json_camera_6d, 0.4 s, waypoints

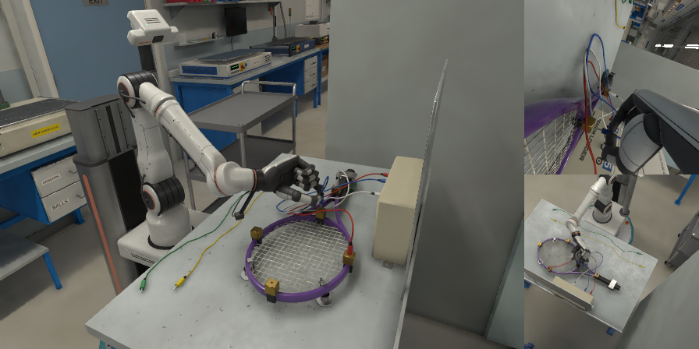R 179 63 999, 92 36 -18, 34 -45 82, 0, tips 25 52 155, 26 78 157, 9 64 88, -15 61 79, -31 60 72. Base. Camera 619, -5 -90 -44
{"arm": {"position": [0.179, 0.063, 0.999], "rotation": [-0.214, 0.816, 0.536, 0.341, -0.452, 0.824], "gripper": 0.000, "thumb": [0.025, 0.052, 0.155], "index": [0.026, 0.078, 0.157], "middle": [0.009, 0.064, 0.088], "ring": [-0.015, 0.061, 0.079], "little": [-0.031, 0.060, 0.072]}, "base": [0.000, 0.000, 0.000]}

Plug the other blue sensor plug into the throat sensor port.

{"arm": {"position": [0.180, 0.074, 1.005], "rotation": [-0.215, 0.816, 0.536, 0.341, -0.452, 0.825], "gripper": 0.000, "thumb": [0.026, 0.058, 0.152], "index": [0.026, 0.073, 0.155], "middle": [0.009, 0.064, 0.088], "ring": [-0.015, 0.062, 0.078], "little": [-0.030, 0.059, 0.073]}, "base": [0.001, 0.000, -0.001]}
